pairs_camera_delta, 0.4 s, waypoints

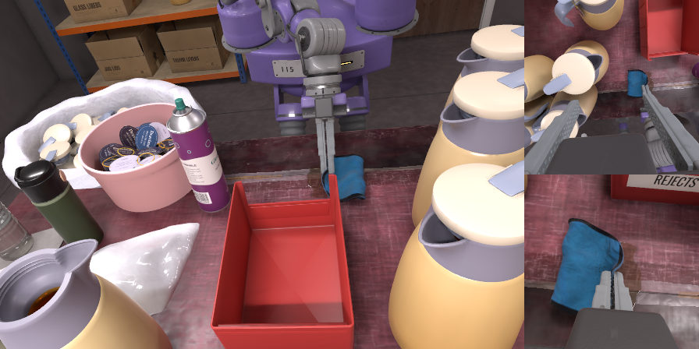R 127 -14 728, 10 97 21, -98 6 18, 2. L 180 -206 383, 16 73 66, -98 6 17, 80. Camera 518, -16 -73 -66

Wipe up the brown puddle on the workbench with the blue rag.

R: position x=-5 y=+13 z=-13 grip=-2 | L: position x=+0 y=+0 z=+0
